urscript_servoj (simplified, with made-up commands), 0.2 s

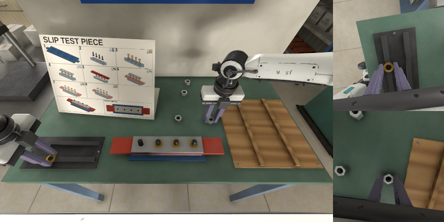R joints 91 37 -109 94 -91 71 -122, 480 -183 815, 0 0 -100, -1 -100 0, 26. L joints 87 90 -106 124 -101 75 -55, 316 398 824, 0 0 -100, 100 -1 0, 29. Torso joints 348. Base. Head 0 53. Camera 144 0 1309, 61 0 -80, 0 -100 0
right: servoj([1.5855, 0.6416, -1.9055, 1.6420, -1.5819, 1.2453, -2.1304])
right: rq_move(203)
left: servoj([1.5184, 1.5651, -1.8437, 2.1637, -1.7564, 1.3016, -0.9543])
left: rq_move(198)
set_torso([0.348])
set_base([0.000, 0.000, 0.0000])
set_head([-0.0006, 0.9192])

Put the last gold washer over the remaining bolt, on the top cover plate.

right: servoj([1.5959, 0.6459, -1.9003, 1.6496, -1.5755, 1.2557, -2.1293])
right: rq_move(255)
left: servoj([1.5243, 1.5698, -1.8357, 2.1683, -1.7491, 1.3132, -0.9561])
left: rq_move(255)
set_base([0.000, 0.000, -0.0001])
